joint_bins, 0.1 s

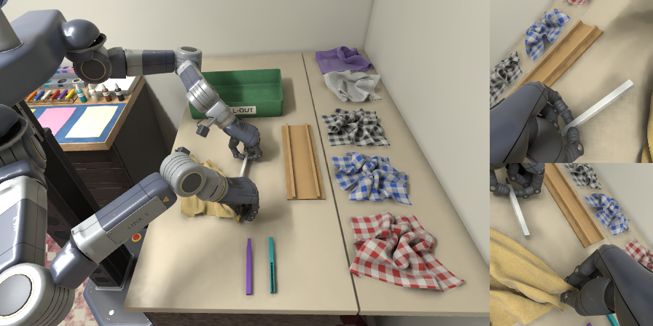R joints 55 78 -82 98 72 -63 11, 532 -179 34, 0 0 -100, 85 53 0, 0, tips 15 40 125, 22 51 126, 5 46 125, -13 47 122, -28 49 110. L joints 25 75 -85 94 44 -75 59, 541 32 4, 0 0 -100, -98 20 0, 0, tips 19 -36 106, 19 -55 107, 6 -45 63, -10 -43 56, -22 -42 51. Torso joints 561. Base. Camera 602 -637 641, -7 71 -70, 100 4 -7

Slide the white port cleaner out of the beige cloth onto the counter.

128 128 128 128 128 128 128 0 128 128 128 128 128 128 128 128 128 128 128 128 128 128 128 130 128 128 129 128 128 128 0 128 128 128 128 128 128 128 128 128 128 128 128 128 128 128 128 128 128 128
